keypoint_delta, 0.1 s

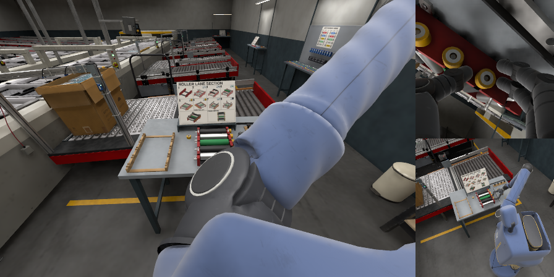R 182 599 707, -76 64 7, 31 45 -84, 36, tips 0 -30 176, 15 27 177, -15 30 178. Base. Head -74 37. Camera 654, 0 60 80, 100 0 0

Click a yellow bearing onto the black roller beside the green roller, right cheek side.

R513500501500498506502502498t500496501i500501500m500499500 B500500500 E500500
